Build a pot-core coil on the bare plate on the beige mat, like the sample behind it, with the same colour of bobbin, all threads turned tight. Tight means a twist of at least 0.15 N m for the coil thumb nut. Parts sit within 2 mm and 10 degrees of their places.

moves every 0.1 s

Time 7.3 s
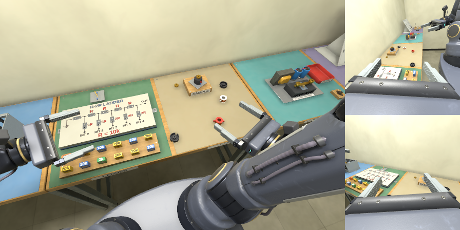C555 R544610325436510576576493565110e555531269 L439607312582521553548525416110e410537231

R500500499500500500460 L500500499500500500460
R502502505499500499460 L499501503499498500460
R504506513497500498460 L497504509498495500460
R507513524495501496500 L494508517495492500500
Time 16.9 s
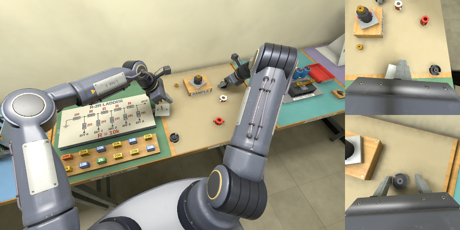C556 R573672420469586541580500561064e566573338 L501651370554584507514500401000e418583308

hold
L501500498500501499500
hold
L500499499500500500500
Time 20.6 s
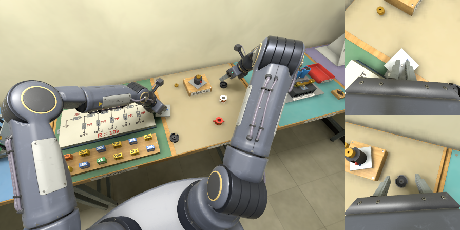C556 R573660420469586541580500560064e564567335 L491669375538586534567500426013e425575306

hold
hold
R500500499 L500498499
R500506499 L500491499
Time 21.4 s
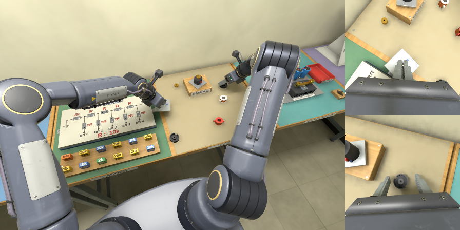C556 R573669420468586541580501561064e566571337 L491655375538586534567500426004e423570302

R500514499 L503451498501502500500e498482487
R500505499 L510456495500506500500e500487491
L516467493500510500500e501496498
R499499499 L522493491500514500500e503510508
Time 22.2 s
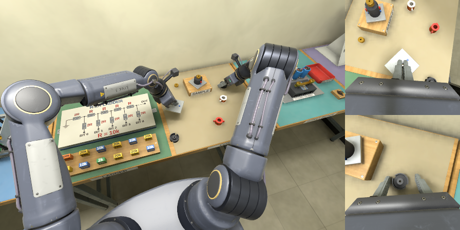C556 R573672420468586541580500561064e567574338 L507654369547586519539500408004e425574306

L517534492501510500500
L511525494501507500500
L506517496500504500500
L502507498
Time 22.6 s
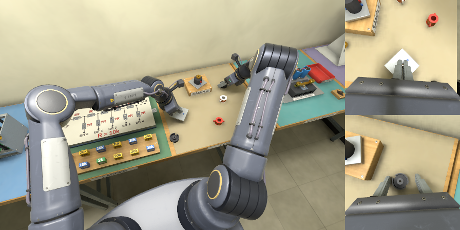C556 R573672420468586541579500561064e567574338 L511664367548586515531500405004e428583310

hold
hold
L499499498
L499501499
L499503499
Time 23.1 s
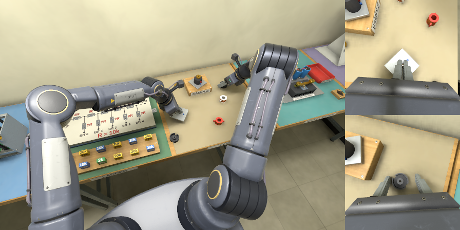C556 R573672420468585541579500561064e567574338 L511665367548586516531500405004e428583311

L499504499
L499504498
L499504498
L500504499
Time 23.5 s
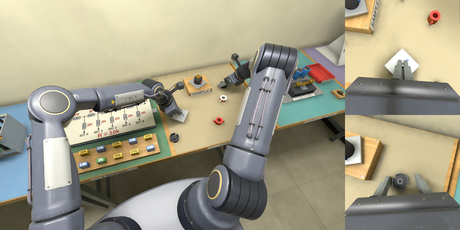C556 R573672420468586541579500561064e567574338 L511667367548586516531500405004e428584311

L500504499
L499503499
L499502499
L499501499
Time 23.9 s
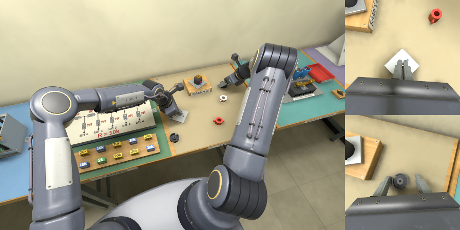C556 R573672420468586541579500561064e567574338 L511669367548586515531500405004e428586312

hold
hold
L500501499501501500540
hold
hold
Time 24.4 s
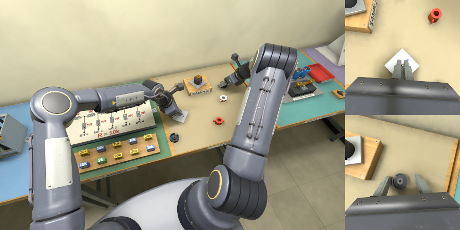C556 R573672420468585541579500561064e567574339 L511669367548586515530500405013e428586312

hold
hold
hold
hold
hold
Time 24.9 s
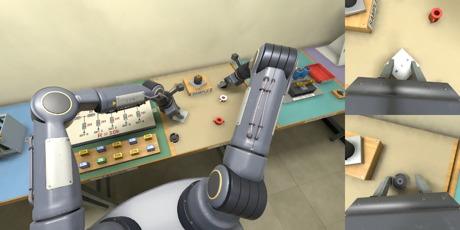C556 R573672420468586541579500561064e567574338 L511669367548586516530500405044e428586312

R499494497 L499495498
R497487495500501499500 L499488498
R497489495 L499480499
R498501496 L499475499
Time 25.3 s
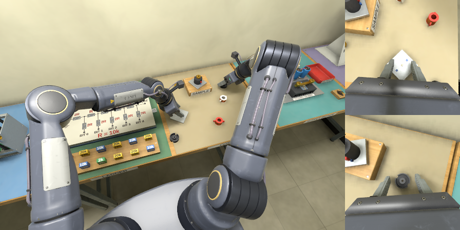C556 R572669419469586541580500560064e566571337 L511664367549586516530501405044e427584311

R500509497 L499476499e500488495
L500482499499500500500e501491496
R499500499 L500489499
hold
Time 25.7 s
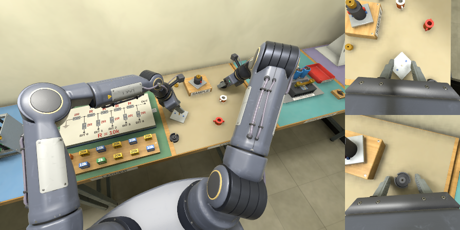C556 R572671419469586541580500560064e566572338 L511657367548586515530500405044e427580309

L499498498
hold
hold
R500499499501500500472 L500499499500500500520
hold
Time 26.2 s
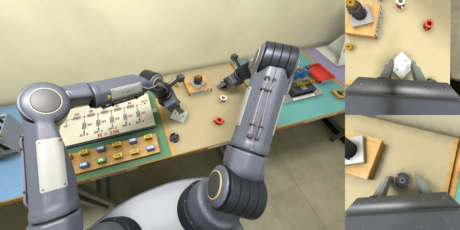C556 R572671419469586542580500560064e566572338 L511657367548586515530500405044e427580309

R500498498500500500500
R499498498
hold
R499499499
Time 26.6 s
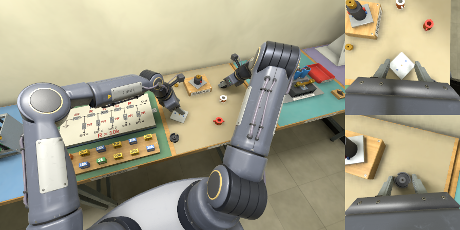C556 R572671418469586541580500560042e566572337 L511657367548586515530500405064e427580309

hold
hold
L498499498499499499500
R499499499500500500494 L496498498497497499500
R499494499 L493496497494494498500
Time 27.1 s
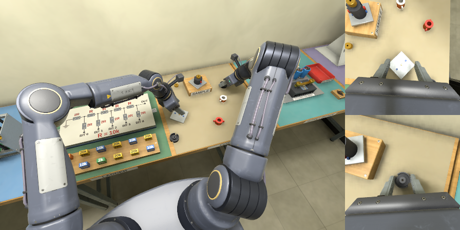C556 R572671419469586541580500560041e566572337 L510657367549586514532497405064e427580309

R499485499 L490494497490491497500e490507501
R498473497500499500500 L487493496487489496500e487510501
R495461494500498500500 L487493496486488496500e486513501
R486459488500495500500 L486492496486487497500e487513501
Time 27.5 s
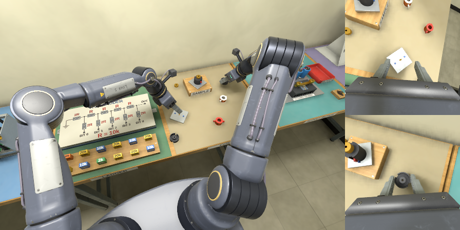C556 R571661418468586541579500561041e564566334 L506655366551585507545480413064e421583309

R474468478500491500500 L487493496486488497500e487514501
R464480470500488500500 L487493496485488496500e488514501
R460492466500489500500 L487493496486488496500e489511500
R458499465500491500500 L487492496486488496500e488512499
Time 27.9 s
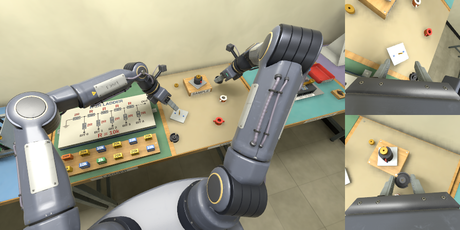C556 R558652407463586536570500572041e561555325 L501652365555583498558460429064e416588309

R457501464500494500500 L487492496486488496500e488512499
R457501464500499500500 L487492496485487496500e487517500
R459501465500503500500 L487492496486488497500
R459502466500507500500 L487492497486488497500e490511498
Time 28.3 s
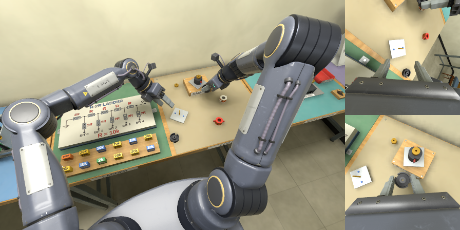C556 R540653393462586535568499574041e558547317 L495649364560579491567444451064e411593308

R458502465500511501500 L488492497486488496500e489513498
R461501467500515501500 L487492497486488496500e488516498
R464500469500517500500 L487492497486488496500e488515497
R467501472500518500500 L487492496486488496500e489512497
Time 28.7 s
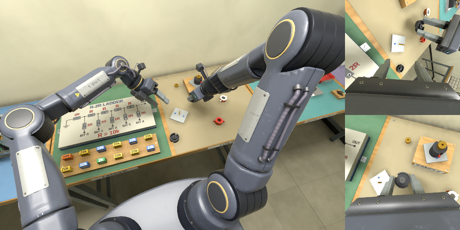C556 R524654379470585542581500559041e553541310 L490645363566574487570433476064e406598307

R470501476500518500500 L487492496486488496500e489511496
R475502479499518500500 L488491497486488496500e489513496
R479503481500516500500 L488492498486488496500e489516496
R484505485500513500500 L488492498486487496500e488514494
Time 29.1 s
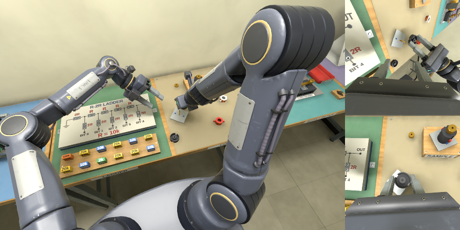C556 R513656371481586548593500536041e541538306 L485642362573567484568427504064e401604305

R489507489500508500500 L488492498485488497500e490511494
R494506493500504500500 L488491497485488497500e491513496
R498503497 L488491498486488496500e488512492
L488492498486488496500e488511491
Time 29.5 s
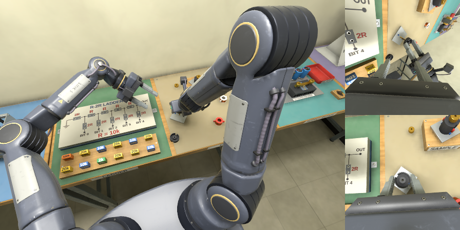C556 R510658368486586550596500528041e537538307 L480639362578561484562427528064e396609302

L488491498486488496500e490512493
L488491498486488496500e489510491
L488492498486488496500e489507491
L488492498486488496500e490510492
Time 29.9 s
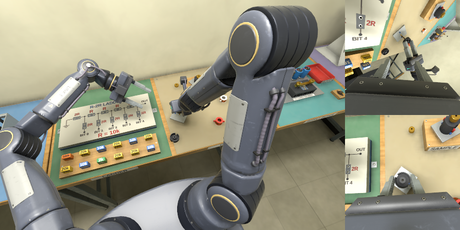C556 R510658368485586550596500528041e537538307 L475635362584552488549434556064e391612299

L488492499486488496500e490511491
L488492499486488497500e491509491
L489492499487489497500e492509492
L491494499490491497500e493509493
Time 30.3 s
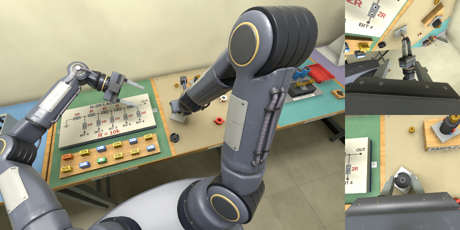C556 R510658368485586550596500528041e537538307 L469632362588546493535445576064e387616295

L494496499493494498500e496505496
L497497498496497499500
hold
L500499499
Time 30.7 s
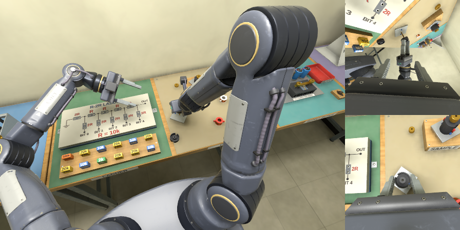C556 R510658368485586550596500528041e537538307 L467631362590544495529450582064e385617293

L500499499500500500500
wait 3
R501500500
hold
R501500499
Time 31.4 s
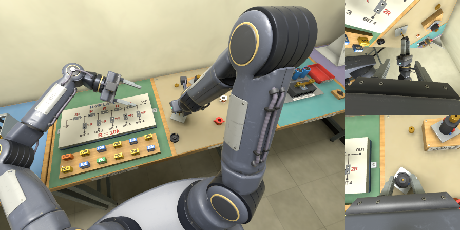C556 R510658368485586550596500528041e537539308 L467631362590544495529450582064e385617293

hold
hold
R500500499500501500500
R501502500500501501500
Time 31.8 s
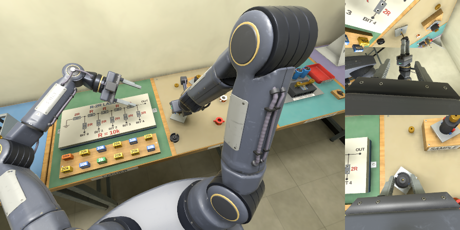C556 R510658368486586550596500528041e537539308 L467631362590544495529450582064e385617293

R501503501499501502500
R502504501
R500505499
R500505499
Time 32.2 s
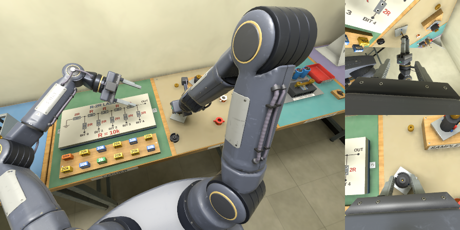C556 R510660368485586549596502527041e540540311 L467631362590544495529450582064e385617293

R500505499
R500505499
R501505499
R501505499
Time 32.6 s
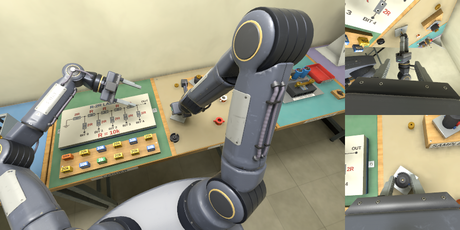C556 R510662368485586549596502527041e541542314 L467631362590544495529450582064e385617293

R500504499
R500505499
R500505499
R500505499
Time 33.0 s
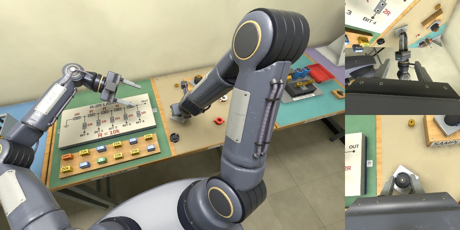C556 R510665368485586549596502527041e542544316 L467631362590544495529450582064e385617293

R500504499
R500505499
R500505499
R501505499
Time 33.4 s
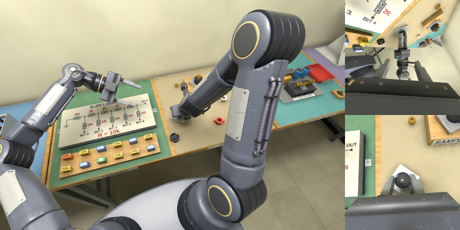C556 R510668368485586549596502527041e543545319 L467631362590544495529450582064e385617293

R501504499
R500503499
R500503499
hold
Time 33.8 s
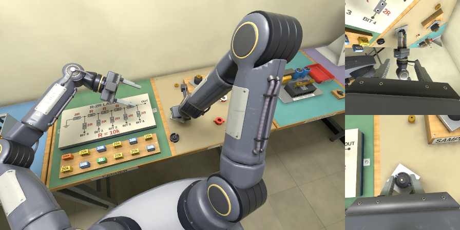C556 R510669368485586549596502527041e543547321 L467631362590544495529450582064e385617293

hold
R500499499500500500500
hold
hold
L501499499
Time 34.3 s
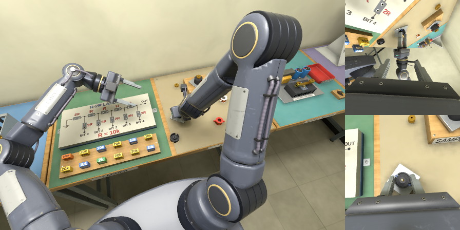C556 R510669368485586549596502527041e543547320 L468631362590544495529450582064e385617293

R501500499500500500517
hold
hold
hold
hold
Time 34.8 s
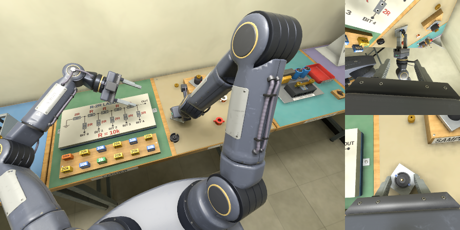C556 R510669368485586549596501527058e543547321 L468631362590544495529450582064e385617293

hold
R500497499
R500489499
R501481499
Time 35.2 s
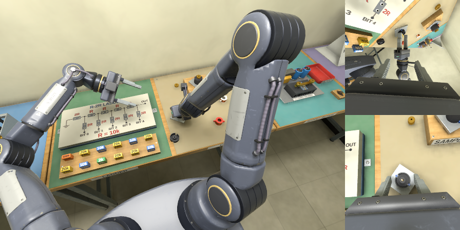C556 R510666368485586549596502527058e543545319 L468631362590544495529450582064e385617293

R504475498500499500500
R508473497500497499500
R510471497500495499500
R518473496499491499500
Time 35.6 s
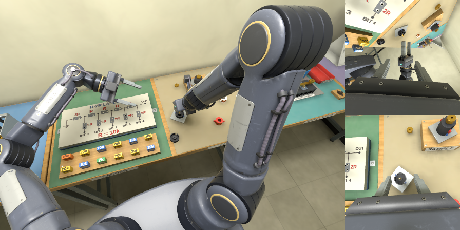C556 R513655367483586548595501532058e540537306 L468631362590544495529450582064e385617293

R529475494499486499500
R538486492499483498500
R541498491498482498500
R541506491498482498500
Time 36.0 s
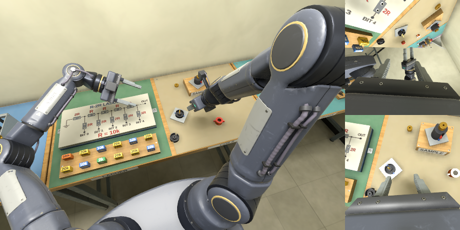C556 R528651364473587541584500555058e548534296 L468631362590544495529450582064e385617293

R540509491499481498500
R540510491499481498500
R540511491498481498500
R538510491498482498500
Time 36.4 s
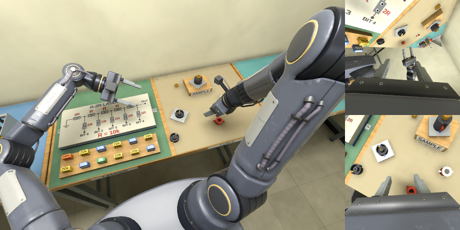C556 R545655361466589530566500575058e557537300 L467631362590544495529450582064e385617293

R534509491499484499500e502508518
R526507493499488499500e501507515
R517505495499492499500e501505511
R509502497500496499500
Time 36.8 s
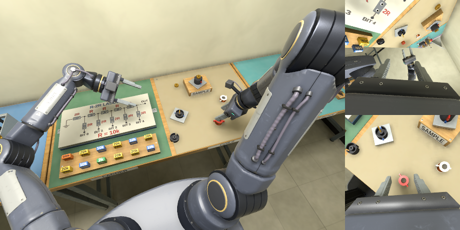C556 R555658358462590523553500585058e558540305 L467631362590544495529450582064e385617293

hold
R500499499
R500499499500500500500
R500499499
R500500499
R499505499
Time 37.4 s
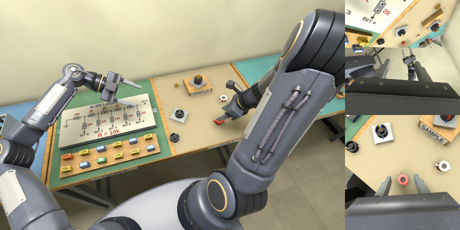C556 R555658358463590523552500585058e558540306 L468631362590544495529450582064e385617293

R500513499499499500500
R500520499
R500524499
R500521499
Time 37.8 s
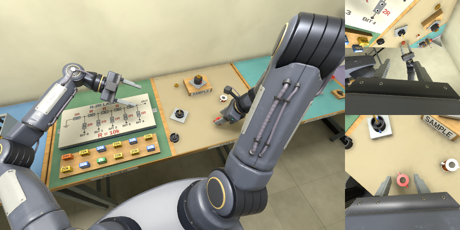C556 R555666358462590522552501586058e559544313 L467631362590544495529450582064e385617293

R500515499
R500507499
hold
hold
hold
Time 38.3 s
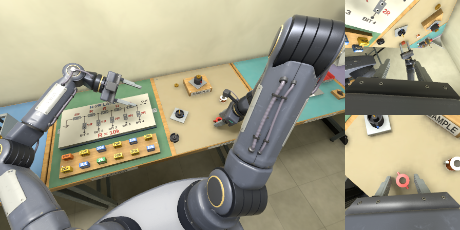C556 R555670358462590522552500586058e560547317 L468631362590544495529450582064e385617293

hold
hold
R500498499
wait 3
R500499499500500500471
hold
hold
